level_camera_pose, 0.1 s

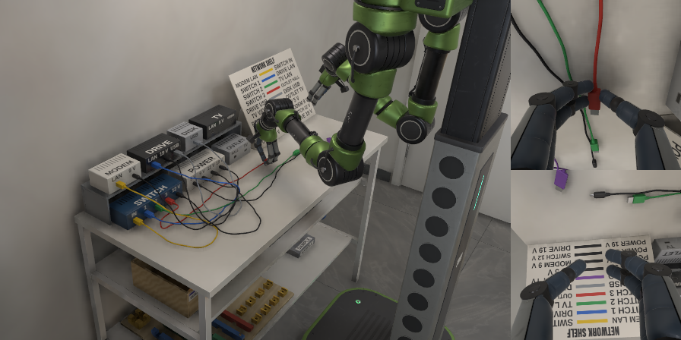R 249 794 1851, -36 90 26, -58 0 -82, 25, tips 0 -21 146, 12 20 146, -12 21 147. L 68 945 1652, 6 100 5, -64 0 77, 8, tips 0 12 144, 12 -11 145, -12 -14 146. Base. Camera 1764, 2 51 86, 100 -3 0
R562698713464590526442500418025t500500500i500500500m500500500 L517736663506600505436500577008t500500500i500500500m500500500 B500500500

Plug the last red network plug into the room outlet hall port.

L517728663506600505436500577000t500484492i500513495m500513494
